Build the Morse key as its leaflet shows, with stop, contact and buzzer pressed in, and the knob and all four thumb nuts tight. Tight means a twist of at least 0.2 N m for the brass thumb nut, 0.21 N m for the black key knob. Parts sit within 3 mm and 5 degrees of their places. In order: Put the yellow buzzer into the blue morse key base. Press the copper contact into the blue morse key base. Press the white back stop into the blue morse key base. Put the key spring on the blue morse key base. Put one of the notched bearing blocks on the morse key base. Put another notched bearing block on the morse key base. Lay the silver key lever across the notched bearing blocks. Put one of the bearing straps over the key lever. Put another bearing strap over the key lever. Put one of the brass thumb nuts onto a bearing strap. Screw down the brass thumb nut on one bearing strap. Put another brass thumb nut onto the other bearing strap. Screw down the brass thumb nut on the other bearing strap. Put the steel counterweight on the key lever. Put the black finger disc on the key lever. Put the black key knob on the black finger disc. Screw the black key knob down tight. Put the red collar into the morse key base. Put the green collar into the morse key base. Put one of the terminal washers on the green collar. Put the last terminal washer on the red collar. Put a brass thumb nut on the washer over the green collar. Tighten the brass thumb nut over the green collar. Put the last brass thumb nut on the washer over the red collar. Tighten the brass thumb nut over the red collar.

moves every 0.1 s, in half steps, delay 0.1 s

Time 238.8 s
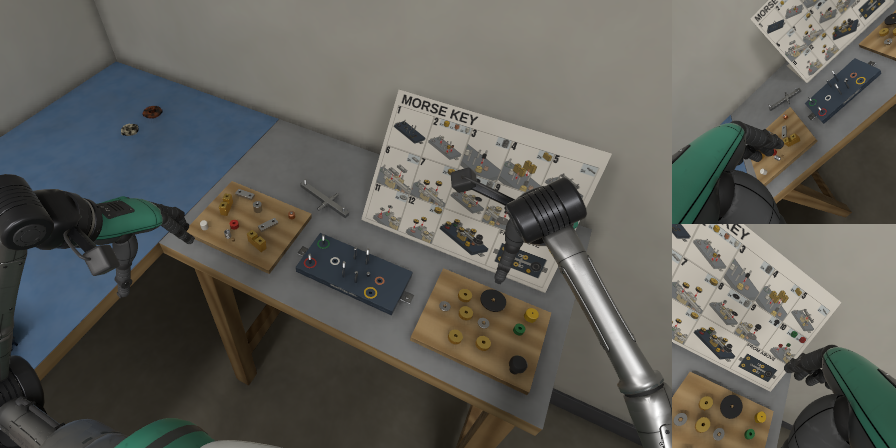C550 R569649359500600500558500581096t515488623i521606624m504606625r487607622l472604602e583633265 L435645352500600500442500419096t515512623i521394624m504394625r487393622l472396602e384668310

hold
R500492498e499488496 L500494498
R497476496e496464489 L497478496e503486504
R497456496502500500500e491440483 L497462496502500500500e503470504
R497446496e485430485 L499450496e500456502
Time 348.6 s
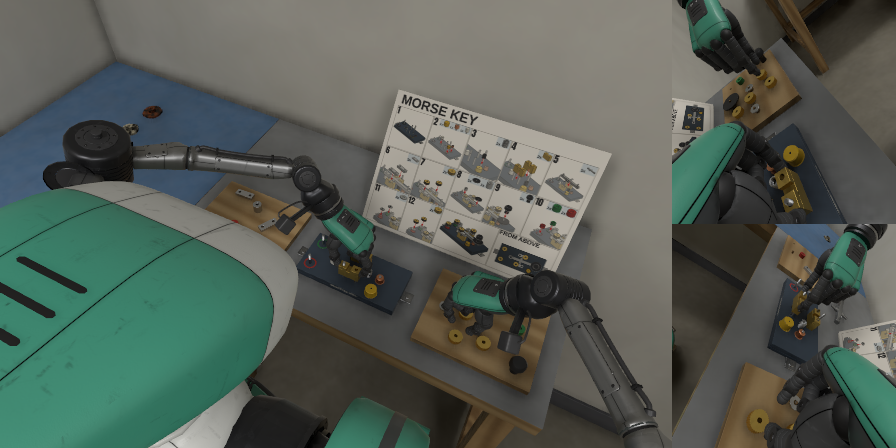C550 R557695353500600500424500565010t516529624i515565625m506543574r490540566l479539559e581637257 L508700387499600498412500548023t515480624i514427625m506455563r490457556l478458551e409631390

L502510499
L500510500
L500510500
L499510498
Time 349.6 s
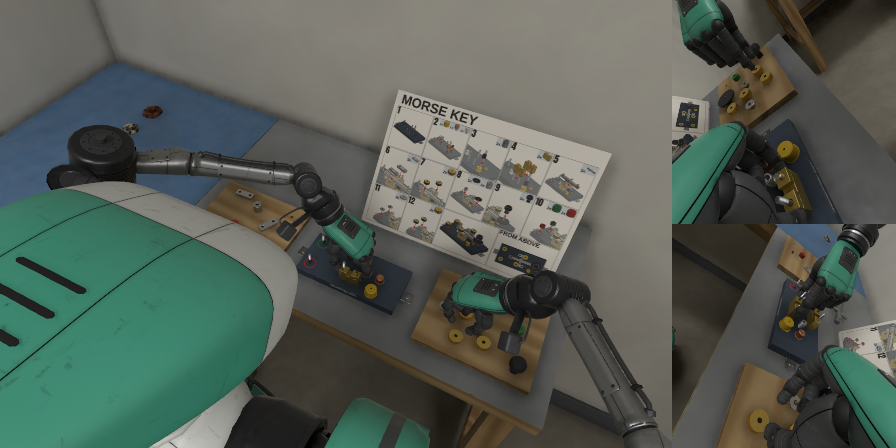C550 R557695353500600500424500565010t516529624i515565625m506543574r490540566l479539559e581637257 L508703386499600498412500548023t515480624i514427625m506455563r490457556l478458551e409633390

Lt500501500i500499500
Lt500501500i499499500
L500498500t500501500i499499500
L500494500t500502500i500498500
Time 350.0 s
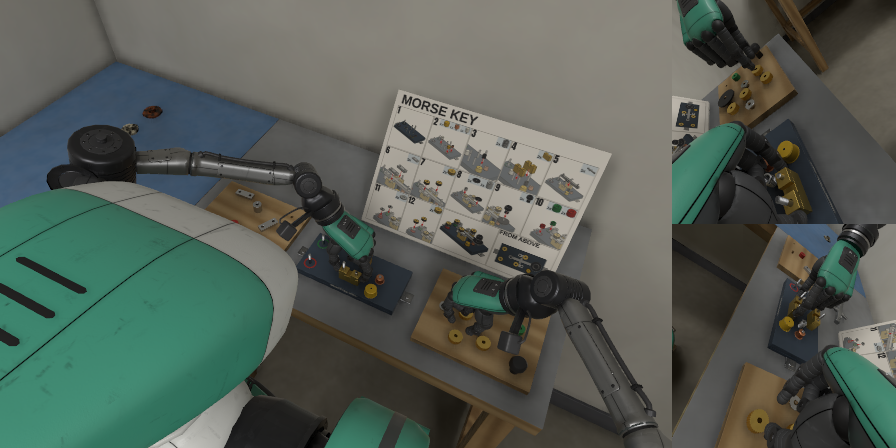C550 R557695353500600500424500565010t516529624i515565625m506543574r490540566l479539559e581637257 L508703386499600498412500548027t515482624i514425625m506455563r490457556l478458551e409633390

L500488500t500507500i500494500m500501503r500501502l500501501
L499484498t501505500i501494500m500501507r501503503l501502505
L499478498t501503500i501498500m500502507r500502506l500501504
L500474500t500499500m500500506r500501504l501502504e498482501
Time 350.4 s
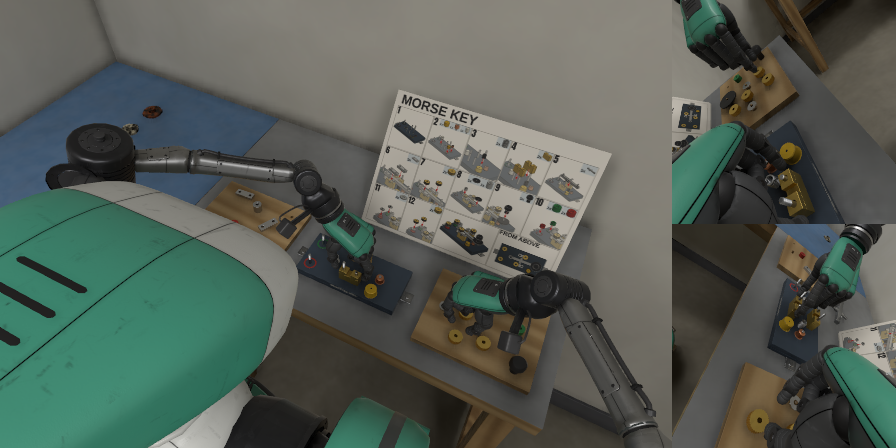C550 R557695353500600500424500565010t516529624i515565625m506543574r490540566l479539559e581637257 L508701386499600498412500548034t515487624i514419625m506456568r490459558l478460554e409631390

L501470502t500499500m500500505l500501504
L501466502r500500502l501501504
L499460503r500500502
L497456508500498500500r500500502
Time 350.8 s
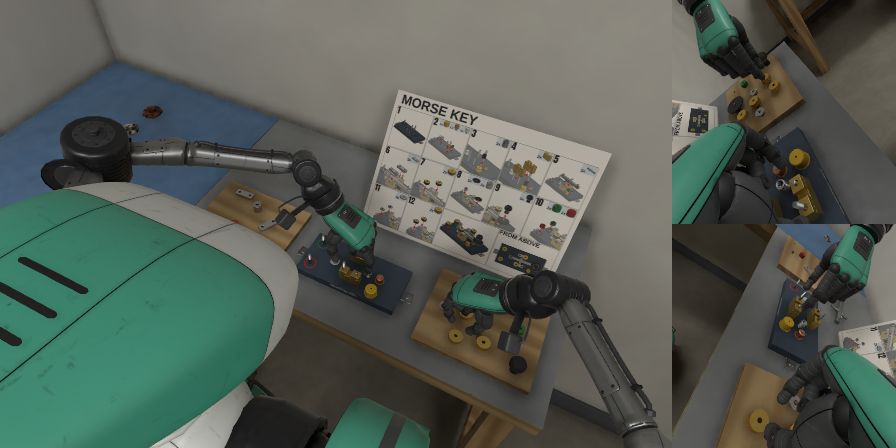C550 R557695353500600500424500565010t516529624i515565625m506543574r490540566l479539559e581637257 L509694387499600498412500548033t515486624i515420625m506457574r490460563l479461558e408628390

L494460519502486499500r500500502
L490466532504476498500r500500502
L485478546504470498500r500500502e476474497
L485490557504468498500
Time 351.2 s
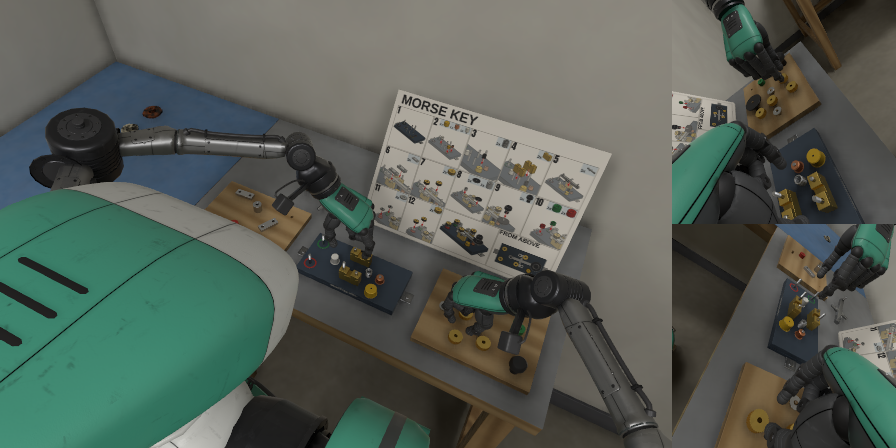C550 R557695353500600500424500565010t516529624i515565625m506543574r490540566l479539559e581637257 L507686392500600500407500536033t515486624i515420625m506457574r490460565l479461559e403623390

L484496560504468498500
L482498561504468500500
L485498562504466500500
L486498561504466500500
